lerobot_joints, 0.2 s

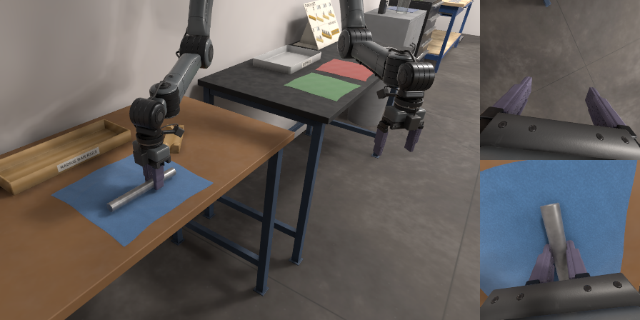R joints 16 7 27 67 12 -85 13, 466 -480 898, -1 0 -100, 79 61 0, 24. L joints 28 -3 -5 68 -1 -96 7, 585 185 999, 0 0 -100, 0 100 0, 94. Torso joints 641. Camera 1323 -497 1489, -81 25 -52, 27 96 4
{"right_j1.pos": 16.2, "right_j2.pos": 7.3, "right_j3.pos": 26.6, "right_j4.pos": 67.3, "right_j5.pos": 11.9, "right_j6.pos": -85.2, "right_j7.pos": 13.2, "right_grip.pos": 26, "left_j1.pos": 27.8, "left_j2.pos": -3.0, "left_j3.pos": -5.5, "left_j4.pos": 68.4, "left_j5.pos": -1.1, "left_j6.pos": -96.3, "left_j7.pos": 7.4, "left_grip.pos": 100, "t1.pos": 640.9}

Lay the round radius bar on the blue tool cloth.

{"right_j1.pos": 16.2, "right_j2.pos": 7.2, "right_j3.pos": 26.9, "right_j4.pos": 66.7, "right_j5.pos": 11.5, "right_j6.pos": -84.0, "right_j7.pos": 12.9, "right_grip.pos": 41, "left_j1.pos": 27.9, "left_j2.pos": -3.1, "left_j3.pos": -5.5, "left_j4.pos": 68.2, "left_j5.pos": -1.1, "left_j6.pos": -96.2, "left_j7.pos": 7.4, "left_grip.pos": 100, "t1.pos": 641.2}
